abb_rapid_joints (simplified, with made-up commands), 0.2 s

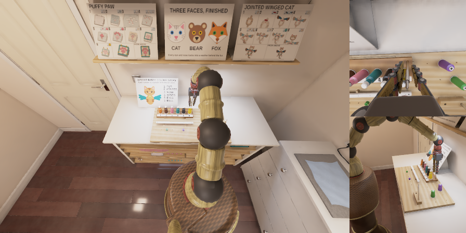R joints 33 38 26 64 0 52 -2, 632 -382 992, 0 1 -100, -51 -86 0, 24. Torso joints 328. Base. Camera 44 149 1812, 52 -30 -80, -50 -87 0
MoveAbsJ [32.6,38.2,25.7,64.3,0.3,51.9,-1.8], v10, fine, tool0;
g_MoveTo 24.1;
Set_torso [328.0];
Set_base [0.0,0.0,0.0];

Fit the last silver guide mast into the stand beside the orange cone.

MoveAbsJ [32.6,38.2,25.6,64.3,0.3,51.9,-1.9], v10, fine, tool0;
g_MoveTo 24.0;
Set_base [0.1,-0.1,0.0];
